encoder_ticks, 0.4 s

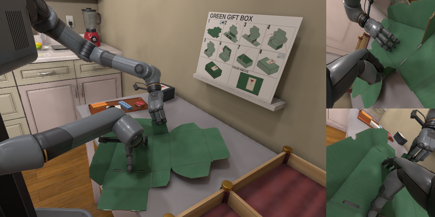R joints 25 26 -52 92 59 -53 -42, 471 22 6, 3 5 -100, 7 100 5, 96, tips 15 -34 110, 31 119 115, 6 121 117, -19 120 113. L joints 22 47 -36 96 77 -55 -71, 562 182 70, 31 0 -95, 2 100 1, 0, tips 16 -37 123, 24 -52 124, 6 -52 124, -13 -48 120. Torso joints 759. Base. Camera 559 -601 529, 2 89 -45, 100 0 4
2327,2343,1456,3092,2724,1443,1572,96,15,-34,110,31,119,115,6,121,117,-19,120,113,2301,2586,1639,3143,2925,1424,1238,0,16,-37,123,24,-52,124,6,-52,124,-13,-48,120,759,0,0,2048

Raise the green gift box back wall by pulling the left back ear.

2334,2335,1447,3069,2709,1437,1585,95,17,-34,110,30,119,116,6,114,120,-20,120,113,2153,2625,1655,3278,2794,1609,1197,0,21,-63,111,23,-37,118,6,-45,120,-13,-46,119,759,0,0,2048
